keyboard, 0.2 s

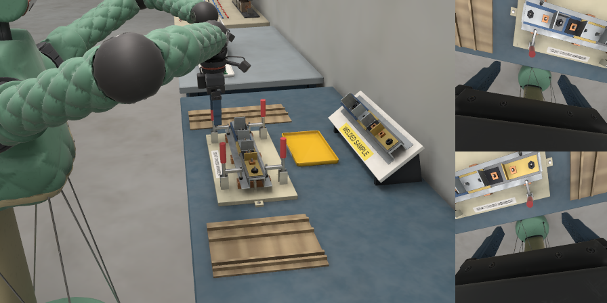R -52 494 1288, 0 100 0, 11 0 -99, 110. L -86 496 1621, 0 100 0, 11 0 -99, 110. Base. Camera 748, -2 43 90, 100 4 0

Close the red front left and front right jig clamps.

esc
